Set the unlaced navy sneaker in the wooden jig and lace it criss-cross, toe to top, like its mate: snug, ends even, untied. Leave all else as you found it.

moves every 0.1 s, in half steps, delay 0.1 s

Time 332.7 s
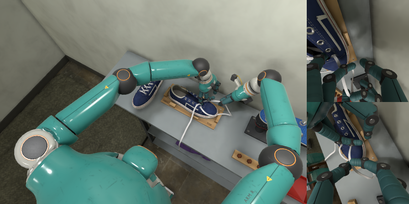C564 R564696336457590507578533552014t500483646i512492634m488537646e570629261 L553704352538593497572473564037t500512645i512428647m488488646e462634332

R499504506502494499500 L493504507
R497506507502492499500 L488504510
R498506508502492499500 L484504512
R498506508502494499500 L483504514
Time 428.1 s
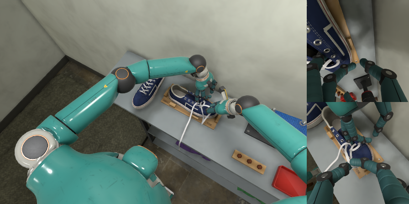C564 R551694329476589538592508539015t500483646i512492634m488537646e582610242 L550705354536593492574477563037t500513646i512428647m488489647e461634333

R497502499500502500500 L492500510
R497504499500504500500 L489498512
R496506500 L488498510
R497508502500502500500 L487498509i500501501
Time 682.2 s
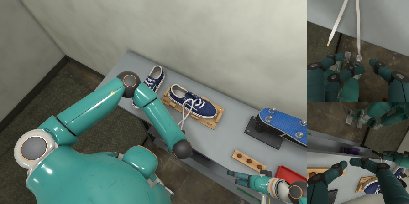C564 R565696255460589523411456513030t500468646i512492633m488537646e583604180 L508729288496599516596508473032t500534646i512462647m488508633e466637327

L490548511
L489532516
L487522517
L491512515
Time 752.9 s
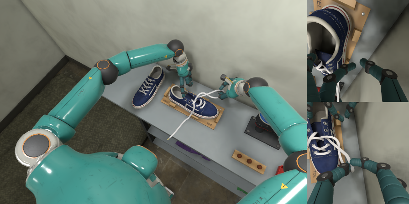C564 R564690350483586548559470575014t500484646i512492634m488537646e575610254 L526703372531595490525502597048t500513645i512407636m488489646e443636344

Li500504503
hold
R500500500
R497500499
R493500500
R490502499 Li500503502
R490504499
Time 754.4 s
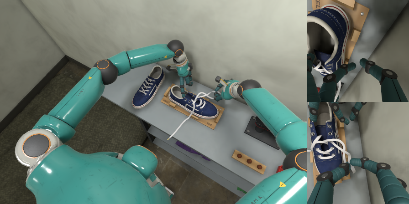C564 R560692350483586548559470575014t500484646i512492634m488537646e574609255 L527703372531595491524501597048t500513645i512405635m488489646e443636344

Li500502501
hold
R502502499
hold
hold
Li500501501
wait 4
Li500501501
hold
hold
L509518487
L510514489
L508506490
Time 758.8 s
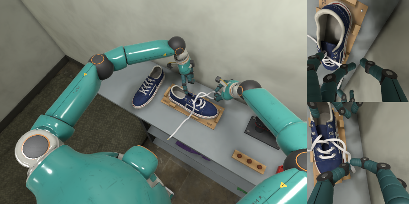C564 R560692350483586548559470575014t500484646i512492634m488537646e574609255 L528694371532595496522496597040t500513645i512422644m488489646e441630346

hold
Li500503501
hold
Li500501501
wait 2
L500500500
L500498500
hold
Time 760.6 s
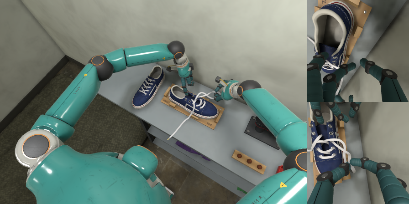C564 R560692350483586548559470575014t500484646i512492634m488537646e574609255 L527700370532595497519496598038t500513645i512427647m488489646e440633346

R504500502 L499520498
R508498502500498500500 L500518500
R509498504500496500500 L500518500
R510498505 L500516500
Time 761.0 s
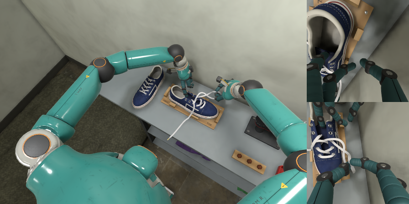C564 R561692350482586548558470576014t500484646i512492634m488537646e575611254 L527704370532595497520496598038t500513645i512427647m488489646e440635345

R509498504500498500500 L502510499
R508494505503496498500 L502504499
R508496502505496497500 L500502500
R508496502508498497500 Li500501499
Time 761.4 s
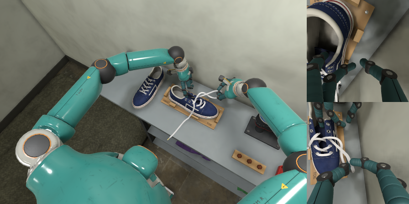C564 R563691351481585549556468577014t500484646i512492634m488537646e575612254 L527706370532595497519496598038t500513645i512427647m488489646e441636345

R508494502510498496500 Li500500499
R507496500508498497500
R504496500 Li500499500
R502500499502498499500
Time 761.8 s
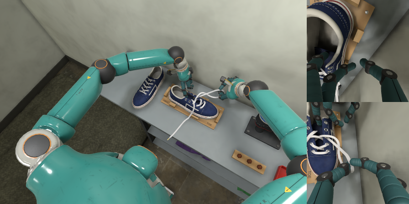C564 R565690351482583553554463575014t500484646i512492634m488537646e576612252 L527706370532595497519496598037t500513645i512428646m488489646e441636345

Li500501501
Li500501501
hold
Li500501501
Li500502501
R499500503
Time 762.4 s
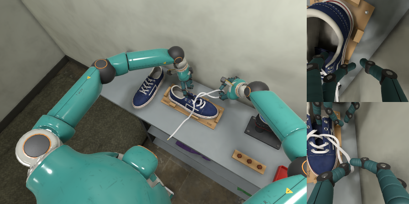C564 R565690351482582554553462576014t500484646i512492634m488537646e577612252 L527706370532595497519497598038t500513645i512427647m488489646e441636345

hold
R498500501
Li500501500
Li500500499
Li500499499
R498500501
R496500500497502502500e495492508
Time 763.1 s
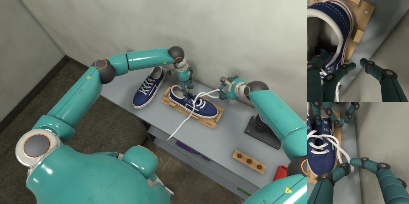C564 R565690351482582554553462576014t500484646i512492634m488537646e576612252 L527706370532595497519496598037t500513645i512428646m488489646e441636345

R493502500494502502500
R491504501492502503500
R490502499490502504500 Li500501501
R489504498492502503500 Li500501501
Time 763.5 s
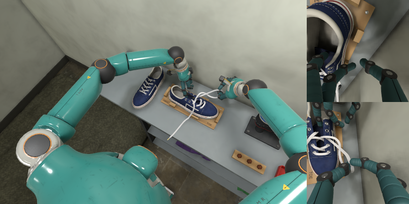C564 R563690351481584550555467577014t500484646i512492634m488537646e575611255 L527706370532595497519496598038t500513645i512427646m488489646e440636345

R489506498497502502500
R489506498498502501500
R492506495
R495504496 Li500501500
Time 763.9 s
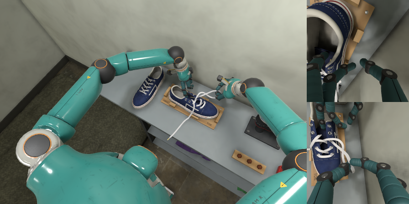C564 R560692351481586548557470577014t500484646i512492634m488537646e574611255 L527706370532595497519497598038t500513645i512427647m488489646e440636345

R498504497
hold
Li500501500
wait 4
Li500500501
hold
Li500501501
hold
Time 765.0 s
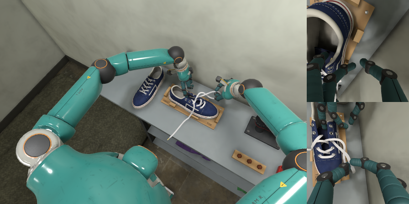C564 R560692350481586548557470577014t500484646i512492634m488537646e574611255 L527706370532595497519497598037t500513645i512428647m488489646e440636345

Li500501500
R501500502502498499500 Li500500499
R505498504506498498500 Li500498498
R510496505511496495500 Li500497498
R512494507515496493500 Li500499499
R512494507519494493500 Li500500501
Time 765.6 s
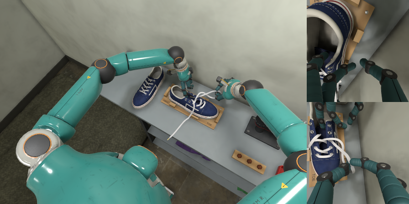C564 R561692351482583552554464576014t500484646i512492634m488537646e575611254 L527706370532595497519496598038t500513645i512427646m488489646e440636345

R509494506523494492500 Li500501501
R509496504527494490500
R505494504530492488500 Li500502501
R505494504532492487500 Li500503501
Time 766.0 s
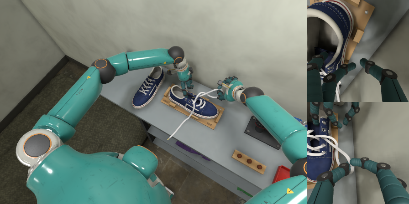C564 R564690353485574566548447570014t500484646i512492634m488537646e578610250 L527706370532595497519497598038t500513645i512427646m488489646e440636345

R502496503532490487500e477454519 Li500504502
R498494501529490489500e466450531 Li500504502
R501492502521494492500
R501494502505500497500e495492503 Li500502500
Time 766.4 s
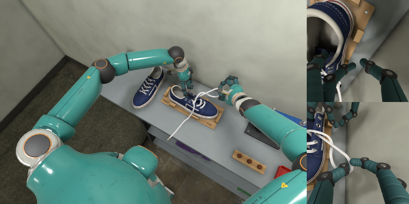C564 R564689354486559579537429560014t500484646i512492634m488537646e572602254 L527706370532595497519496598037t500513645i512429648m488489646e440636345

R493502500489504505500e511510491 Li500499499
R493504500476506511500 Li500496498
R494504502470508512500e527546476 Li500495497
R500504500467510512500 Li500494497
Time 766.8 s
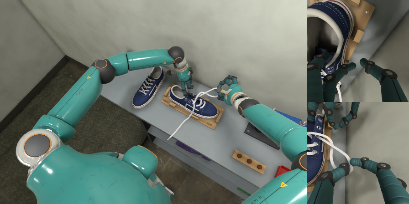C564 R563689354485567573542437566014t500484646i512492634m488537646e576608251 L527706370532595497519497598037t500513645i512428647m488489646e440636345

R497504499468510513500 Li500497498
R494506499474506512500 Li500500501
R496504500484504508500 Li500502502
R498502501490502504500 Li500503502
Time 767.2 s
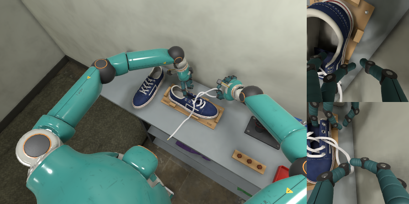C564 R562690353483579559551456574014t500484646i512492634m488537646e576612252 L527706370532595497519497598039t500513645i512425645m488489646e440636345

Li500505502
R500500500 Li500506503
Li500507503
R500500500
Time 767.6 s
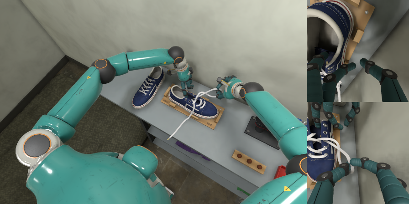C564 R562690353483580557552458575014t500484646i512492634m488537646e576612253 L527706370532595497519497598037t500513645i512429648m488489646e440636345

Li500502500
Li500496498
Li500496498
Li500496497
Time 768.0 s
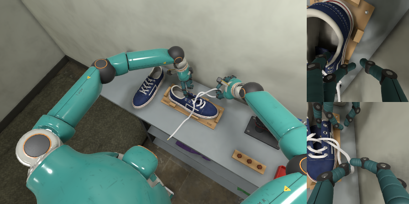C564 R562690353483580557552458575014t500484646i512492634m488537646e576612253 L527706370532595497519497598036t500513645i512430648m488489646e440636345

Li500496497
hold
Li500499500
Li500501501
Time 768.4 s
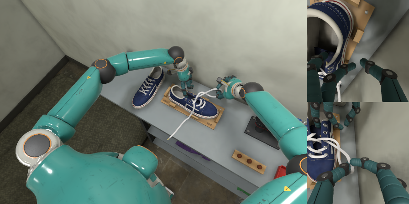C564 R562690353483580557552458575014t500484646i512492634m488537646e576612253 L527706370532595497519496598038t500513645i512426645m488489646e440636345

Li500503502
Li500504502
R499502498 Li500504502
R497502495 Li500504502
R495502492 Li500503502
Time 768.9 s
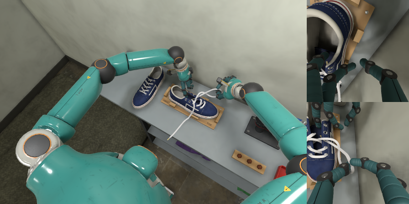C564 R561691353483580557551458575014t500484646i512492634m488537646e576612253 L527706370532595497519497598037t500513645i512429647m488489646e440636345

R495502492
R492504491 Li500500501
R493506493 Li500498499
R493506493 Li500496498
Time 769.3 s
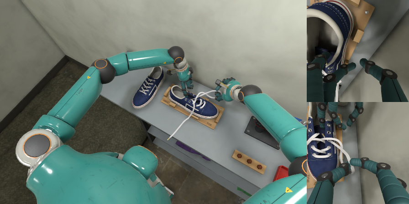C564 R560692351483580557552458575014t500484646i512492634m488537646e576611252 L527706370532595497519497598037t500513645i512429648m488489646e440636345

R494504494
R495502496 Li500496498
Li500497497
Li500500499
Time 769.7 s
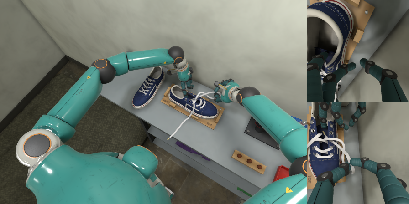C564 R559692350483580557552458575014t500484646i512492634m488537646e576610252 L527706370532595497519496598038t500513645i512426646m488489646e440636345

Li500501500
Li500502501
Li500503502
Li500504502
Li500504502
Li500504502
Li500503502
hold
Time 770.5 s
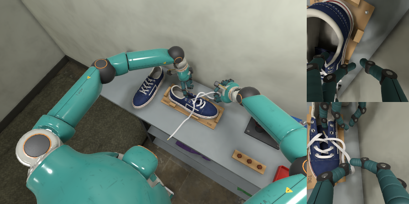C564 R559692350483580557552458575014t500484646i512492634m488537646e576610252 L527706370532595497519497598037t500513645i512429647m488489646e440636345

Li500500501
Li500498499
R499500498497502499500 L500498500i500496498
R498500497494502499500 L500494500
R497500495492502498500 L500486500i500496498
R498500494487504499500 L500478500i500499499
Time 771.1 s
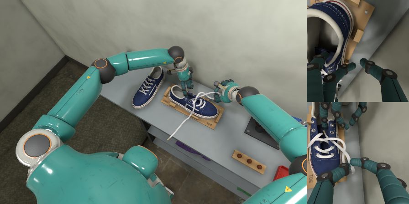C564 R559692349484582555552460575014t500484646i512492634m488537646e575609253 L527705370532595497519496598038t500513645i512427647m488489646e440635345

R497500492486504497500 L500468500i500501500
R497502492488504496500 L500462500
R496504493491502494500 L497466495501508502500
R496504493496500493500 L495478489504518502500
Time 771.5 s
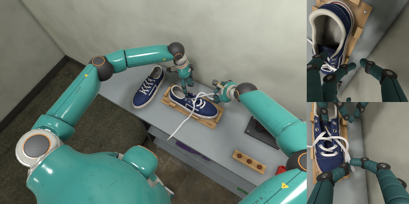C564 R558693348487587548553465577014t500484646i512492634m488537646e573606255 L527698369532595497520496598038t500513645i512427646m488489646e439631346

R494504494498498494500 L495488484504526502500
R492504498500498496500 L493494481505532504500
R490506499500500496500 L492496479507534503500
R490506499500500496500 L492498479507534503500
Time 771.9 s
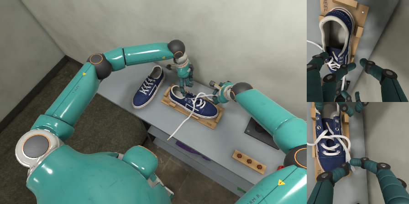C564 R557694347490588547551464578014t500484646i512492634m488537646e571604257 L526696366529596494540494592038t500513645i512427646m488489646e438630347

R491504501 L492498479505534504500
R494504502501500497500 L492498477505536504500
L492498477507536503500
L492498479508534505500
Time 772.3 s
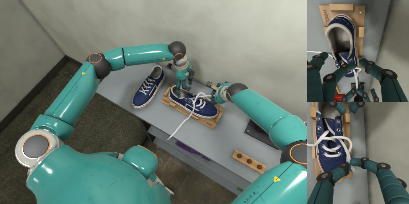C564 R555695347492588547550463578014t500484646i512492634m488537646e570603258 L524695361525597492562491578038t500513645i512427646m488489646e438629347

R499500498 L492498479506534506500
L493498478505534504500
L492500479507532503500
L491502482507530503500
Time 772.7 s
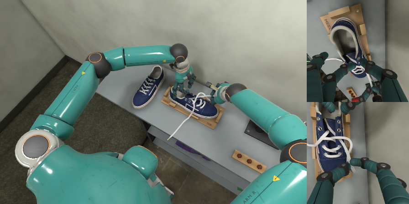C564 R555695347492588547550463578014t500484646i512492634m488537646e570603258 L522695356519598491580490559038t500513645i512427646m488489646e438628347

L494506487504522502500
L497510492501512502500
L500510496
L500504500500502500500
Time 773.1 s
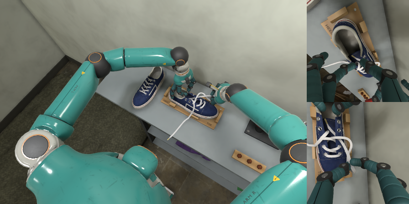C564 R555695347492588547550463578014t500484646i512492634m488537646e570603258 L521696354516598491588490547038t500513645i512427646m488489646e439629347

hold
hold
hold
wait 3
R499500498497504502500
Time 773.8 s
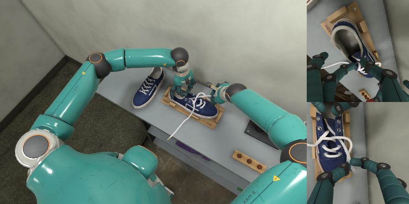C564 R555695347492588547550463578014t500484646i512492634m488537646e570603258 L521697354517598491588490547038t500513645i512427646m488489646e439629347

R500500496490508504500
R497502492487514506500
R495502489484520508500
R497502488482522509500e487494513
